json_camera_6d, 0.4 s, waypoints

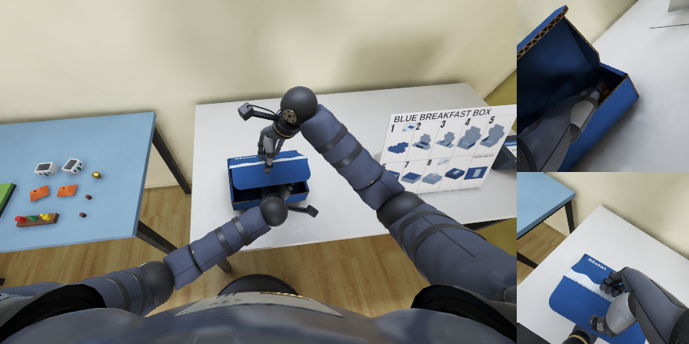R 18 -28 618, -14 83 54, -18 -56 81, 50, tips 15 15 124, 21 79 125, 4 80 126, -13 80 122, -27 82 109. L 70 108 767, 4 50 86, -10 86 -50, 30, tips 55 -104 74, 27 -144 96, 4 -154 101, -17 -145 97, -40 -124 84. Base. Head 0 58. Camera 725, 0 -53 -85
{"right": {"position": [0.018, -0.028, 0.618], "rotation": [-0.973, -0.016, -0.231, -0.184, -0.556, 0.810], "gripper": 0.050, "thumb": [0.015, 0.015, 0.124], "index": [0.021, 0.079, 0.125], "middle": [0.004, 0.080, 0.126], "ring": [-0.013, 0.080, 0.122], "little": [-0.027, 0.082, 0.109]}, "left": {"position": [0.070, 0.108, 0.767], "rotation": [0.994, 0.065, -0.082, -0.098, 0.862, -0.498], "gripper": 0.030, "thumb": [0.055, -0.104, 0.074], "index": [0.027, -0.144, 0.096], "middle": [0.004, -0.154, 0.101], "ring": [-0.017, -0.145, 0.097], "little": [-0.040, -0.124, 0.084]}, "base": [0.000, 0.000, 0.000], "head": [0.002, 1.018]}

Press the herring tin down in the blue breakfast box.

{"right": {"position": [0.018, -0.028, 0.618], "rotation": [-0.973, -0.016, -0.231, -0.183, -0.556, 0.810], "gripper": 0.050, "thumb": [0.015, 0.014, 0.124], "index": [0.021, 0.079, 0.125], "middle": [0.004, 0.079, 0.126], "ring": [-0.013, 0.080, 0.122], "little": [-0.027, 0.082, 0.109]}, "left": {"position": [0.069, 0.108, 0.759], "rotation": [0.994, 0.065, -0.092, -0.102, 0.865, -0.492], "gripper": 0.027, "thumb": [0.056, -0.103, 0.075], "index": [0.026, -0.142, 0.098], "middle": [0.005, -0.154, 0.101], "ring": [-0.017, -0.145, 0.098], "little": [-0.040, -0.122, 0.085]}, "base": [0.000, 0.000, 0.000], "head": [0.002, 1.018]}
